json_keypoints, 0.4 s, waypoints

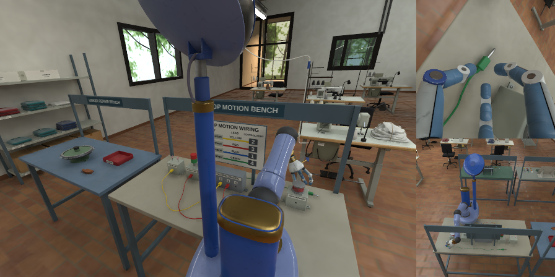R 581 -175 919, -24 -58 -78, -95 -3 31, 32, tips 0 -24 146, 20 12 147, -20 12 147. Base. Camera -483 -64 1604, 83 40 -37, 42 -91 -5
{"arm": {"points": [609.4, -104.9, 1011.9, 605.5, -174.1, 910.6, 556.3, -175.5, 926.7], "thumb": [0.0, -24.4, 146.3], "index": [20.4, 11.7, 146.8], "middle": [-20.4, 12.2, 146.6]}, "base": [0.0, 0.0, 0.000]}

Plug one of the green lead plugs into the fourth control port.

{"arm": {"points": [585.1, -116.0, 962.0, 590.3, -194.8, 868.0, 542.4, -202.5, 886.1], "middle": [-21.1, 11.5, 146.5]}}
